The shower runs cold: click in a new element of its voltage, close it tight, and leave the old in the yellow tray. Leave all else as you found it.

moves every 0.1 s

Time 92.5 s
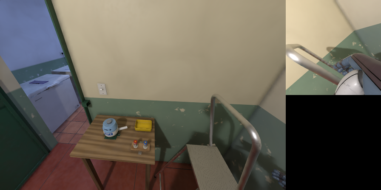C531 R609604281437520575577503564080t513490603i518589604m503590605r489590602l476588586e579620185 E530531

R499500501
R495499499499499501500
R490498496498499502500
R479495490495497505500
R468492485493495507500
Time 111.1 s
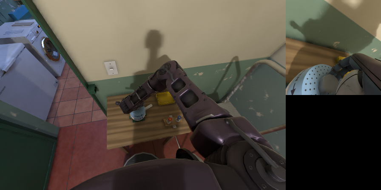C556 R490656330500600500546500589030t514518604i519561605m503560605r492534552l482534547e527566316 E487556

R500499500500455501500r500500498l500500498e537500503
R499499499500445501500e549503501
R498499499500441501500t496543478i499474491m503481491r500500498l500500498e556505497
R497499499500441500500e558508492
R498499499500441500500t493543478r500501498l500501498e551506490
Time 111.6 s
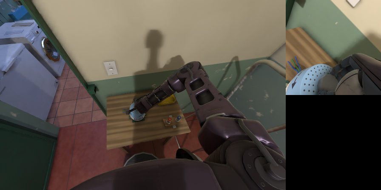C556 R489656330500600499464500593030t517518604i519561605m503560605r492534550l482533544e549568315 E487556

R499499499501440500500
R499499500501441501500
R499499501501441501500
R499499501500441500500t506543479i497477492m500477490r500501499
R499499502500441500500
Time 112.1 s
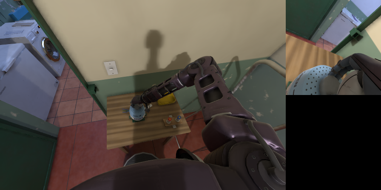C556 R489656330499600500402499522030t508517604i520560605m504561605r492535548l482535543e553561317 E487556

R498498502500441500500e470499505
R498498502501442500500e478516500
R498499502501442499500t506544478r500501499e478527496
R498499502501442499500e470533494
R498499502501442499500
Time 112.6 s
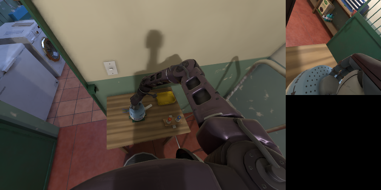C556 R490656330499600500428499431030t511517604i518560605m502560605r492536547l482535543e540567316 E487556

R498499501500453499500
R497499501500474499500
hold
hold
R497499500
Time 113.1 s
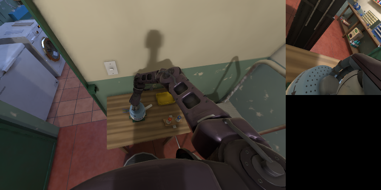C556 R490656330500600499463499407030t511517604i518560605m501560605r492536547l482535543e530572314 E487556

hold
hold
Rt503535487i500481494m503481492
Rt501513498i500493499m502494499
Rt500499500i499501500m499501500
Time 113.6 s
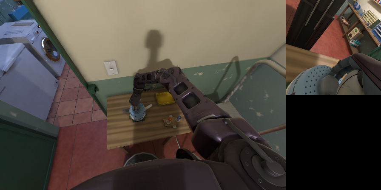C556 R490655330500600499462499407032t511516605i519561606m504561606r492536547l482535543e530572314 E487556

Rt500497500i499504500m498503500
Rt500496500i499505500m499504500
Rt501490499i500511499m501510499r500499504l500500502
R498500499500500500500t501493500i501509500m502508500r500499503l500499503
Rt501497500i501503500m503503500r500498506l500500504
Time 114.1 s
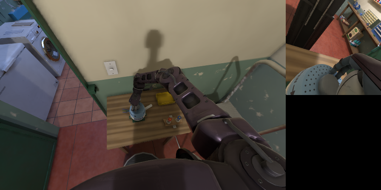C556 R490656330500600499462499407051t512507604i519572605m503571605r492535550l482534545e530572314 E487556

R499500498500504500500t501501500i501498500r500500503l500499503
R499500498500523500500r499501503l500500502e528499502
R500499499501544500500r500499503l501499503
R501499499501558500500
R500498499500563500500
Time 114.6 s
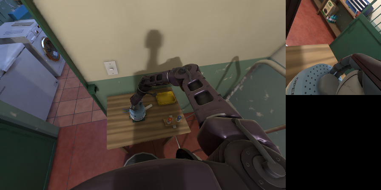C556 R490656330501600500418501443048t512509604i520570605m505569605r492534555l482533550e544569315 E487556

R499499498500563501500
R497499498500563501500
R497498498500563501500
R497498499500563501500e481473508
R500499501501563501500e487492503
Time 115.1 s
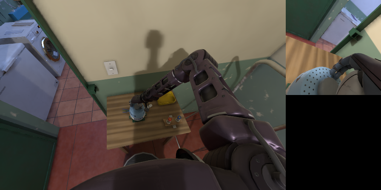C556 R489655330498600499409499542048t512509604i520569605m505569605r492533555l482533550e549557318 E487556

R502501501501563499500e502516497
R502501499500562499500e511537491
R502501499500562499500e507549487
R502500499500563499500
R500500499500563499500e474533492
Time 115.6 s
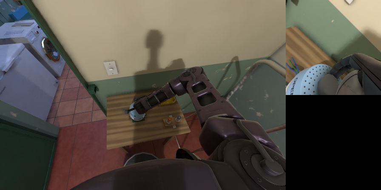C556 R490656330499600500490500600047t512509604i520569605m505569605r492533555l482533550e549572314 E487556

R497501498499562499500e447501503
R497500500500558499500e432479507
R498498502502539499500e449477505
R499498502502519499500
R500498500501505500500
